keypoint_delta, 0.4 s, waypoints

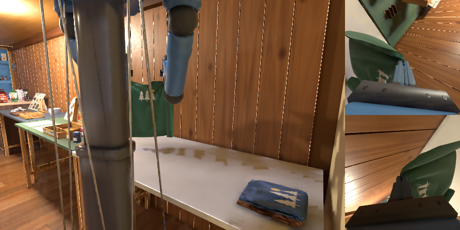R -53 5 1407, -13 58 80, 7 81 -58, 3. L -321 5 1371, -14 59 80, -7 -81 58, 3. Base. Camera 482, 0 17 98, 100 0 0

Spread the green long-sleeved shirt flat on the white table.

R460503554480497497481491504 L467504513480496498482489505
